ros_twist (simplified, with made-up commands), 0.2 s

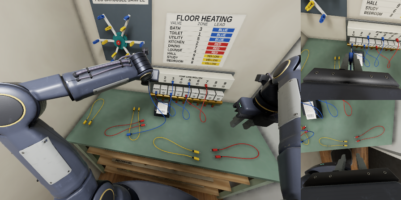R 345 -259 363, 15 0 -99, -1 -100 0, 32. L 556 112 377, 73 1 -68, 0 -100 0, 12. Base. Camera 53 15 709, 72 13 -69, 18 -98 0

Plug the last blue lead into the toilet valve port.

right_twist: {linear: {x: 0.002, y: -0.001, z: -0.001}, angular: {x: 0.00, y: 0.00, z: 0.00}}
right_gripper: {position: 0.032}
left_twist: {linear: {x: 0.077, y: -0.137, z: -0.235}, angular: {x: -0.02, y: 0.32, z: 0.01}}
left_gripper: {position: 0.000}
cmd_vel: {linear: {x: 0.000, y: 0.000}, angular: {z: 0.00}}
